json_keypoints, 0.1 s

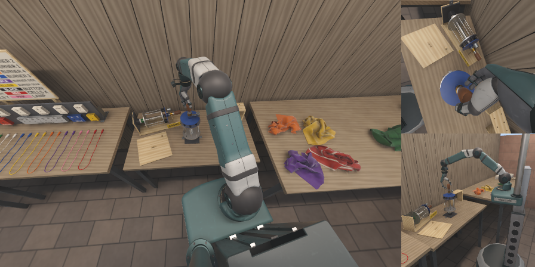R 626 64 348, -58 -18 -80, 76 24 -60, 49, tips 15 15 124, 22 79 125, 4 79 125. Camera 10 154 926, 56 -15 -82, -26 -96 0
{"arm": {"points": [694.9, 86.0, 444.0, 599.6, 55.6, 369.2, 652.0, 72.4, 327.5], "thumb": [15.0, 15.1, 124.5], "index": [21.6, 78.8, 125.2], "middle": [3.6, 79.3, 125.4]}}

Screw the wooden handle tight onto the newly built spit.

{"arm": {"points": [675.4, 115.5, 444.1, 605.0, 44.6, 369.3, 643.5, 83.5, 327.7], "thumb": [15.1, 15.3, 124.5], "index": [21.6, 79.0, 125.2], "middle": [3.6, 79.1, 125.3]}}
